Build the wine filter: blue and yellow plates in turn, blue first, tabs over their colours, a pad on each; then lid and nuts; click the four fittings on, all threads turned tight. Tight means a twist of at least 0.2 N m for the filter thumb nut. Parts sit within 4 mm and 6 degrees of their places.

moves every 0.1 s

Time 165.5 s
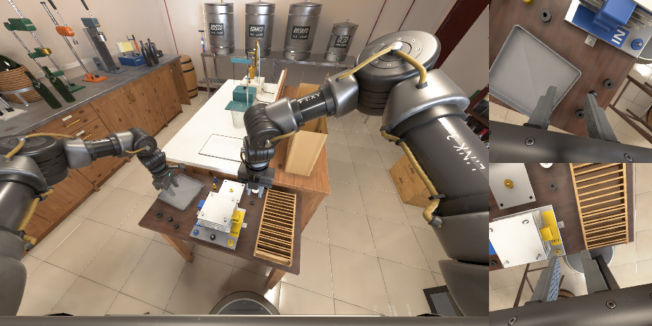C546 R508625335500600500597500475030e560523327 L416659361507600500493501400039e381562314 E500546

L493502505499508511500
hold
hold
hold
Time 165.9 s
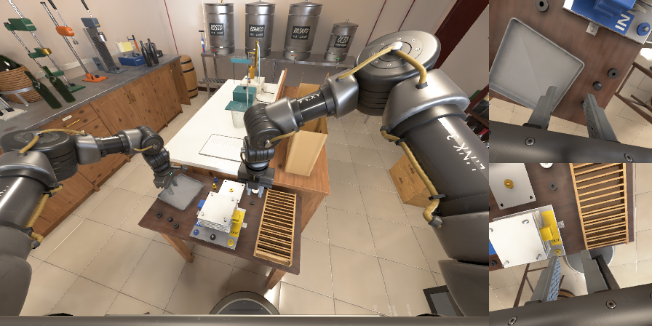C546 R508625335500600500597500475030e560523327 L415659362500600500489500401039e386561317 E500546

L501500500
B500500496
B500500485
B500500468
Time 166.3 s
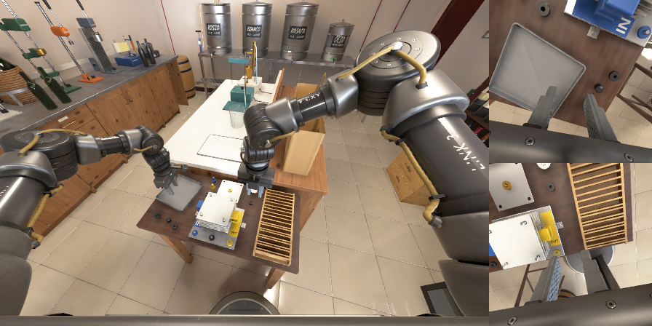C546 R508625335500600500597500475030e559523328 L415659362500600500489500401039e386561316 E500546

R502500500 L503500500 B500500451
R504500500 B500500438
L505499501 B500500430
B500500427
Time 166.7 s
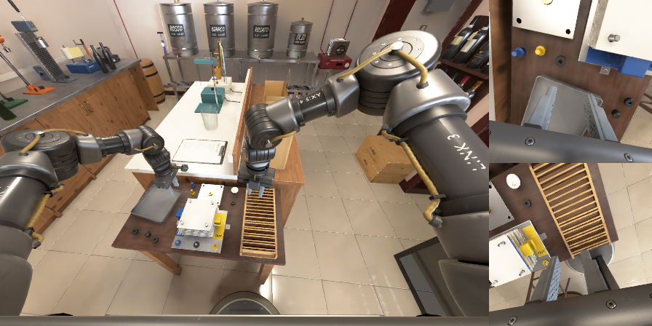C546 R508625334500600500597500474030e557523328 L416659362500600500489500401039e384561314 E500546

B500500429
B500500435
L498500499 B500500445
B500500459
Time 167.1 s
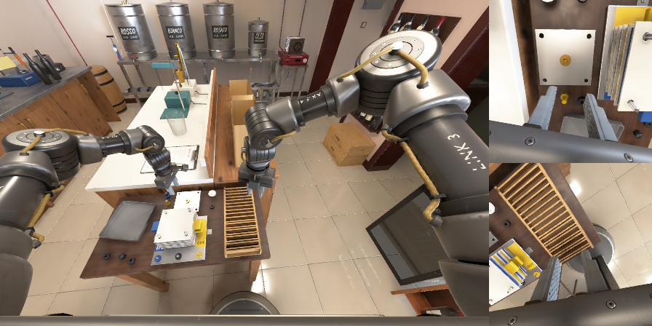C546 R508625335500600500597500475030e558523328 L416659363500600500489500401039e385561316 E500546

B500500477
R498500500 L498500499
L496500498
hold
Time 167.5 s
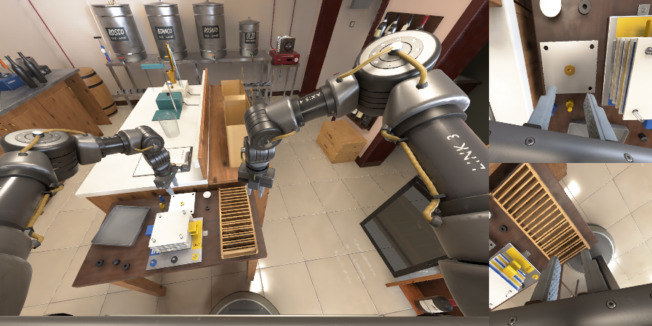C546 R508625335500600500597500475030e560523327 L415659362500600500489500401039e387561317 E500546

hold
hold
hold
R501500500
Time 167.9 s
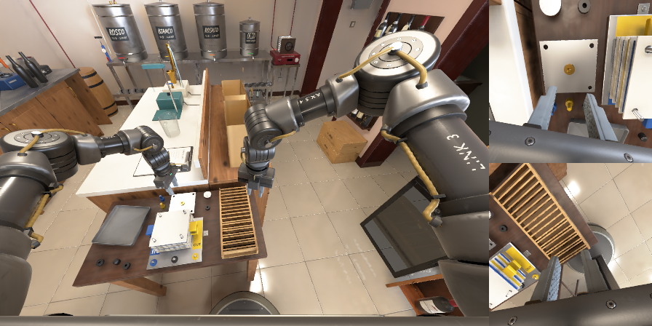C546 R508625335500600500597500475030e560523327 L415659362500600500489500401039e386561317 E500546

hold
hold
hold
hold
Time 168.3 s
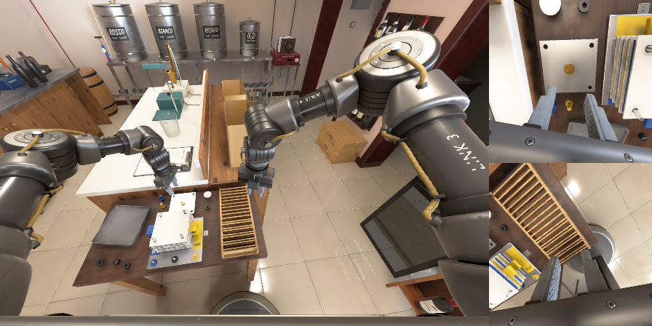C546 R508625335500600500597500475030e560523327 L415659362500600500489500401039e387561317 E500546

L501505500
L501512500
L501525500
L501536501
